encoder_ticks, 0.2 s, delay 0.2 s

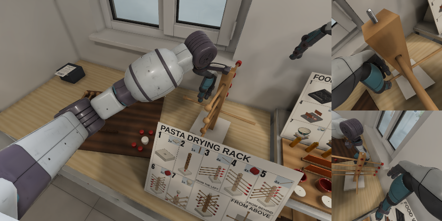R joints 95 61 -53 106 86 -76 3, 715 -287 423, 0 1 -100, 78 62 1, 119, tips 21 -14 152, 30 130 153, 6 130 155. L joints 75 24 -50 100 42 -94 35, 739 16 199, -20 6 -98, -93 29 21, 17, tips 21 -39 153, 33 -77 154, 9 -77 154. Torso joints 484. Base. Head 17 48. Camera 189 22 687, 64 19 -74, 29 -96 0
3126,2745,1449,3252,3026,1186,2077,119,21,-14,152,30,130,153,6,130,155,2901,2322,1481,3184,2526,977,2451,17,21,-39,153,33,-77,154,9,-77,154,484,0,0,2048,2237,2592

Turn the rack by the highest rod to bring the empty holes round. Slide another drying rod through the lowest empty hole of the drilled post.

3127,2746,1450,3253,3027,1185,2077,119,22,-13,152,30,130,154,5,130,155,2894,2423,1527,3174,2604,1022,2335,17,21,-39,153,33,-77,154,9,-77,154,483,0,0,2048,2237,2592
